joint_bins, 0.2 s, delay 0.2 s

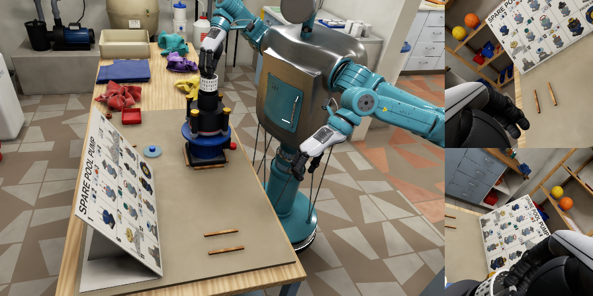R joints 146 25 -107 108 94 -58 62, 488 -15 343, 8 4 -100, 90 42 9, 2, tips 15 37 124, 24 54 125, 6 54 125. L joints 135 94 -109 129 77 -74 37, 432 391 214, 0 0 -100, -100 0 0, 31, tips 15 -24 124, 24 -70 126, 6 -70 125. Torso joints 245. Base. Camera 995 765 735, -48 -65 -59, -83 56 7

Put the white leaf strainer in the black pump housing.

125 128 126 132 122 130 134 0 128 128 128 128 128 128 128 128 128 128 128 128 128 128 128 128 82 128 128 128 128 128 128 128 128 128 128 128 128 128
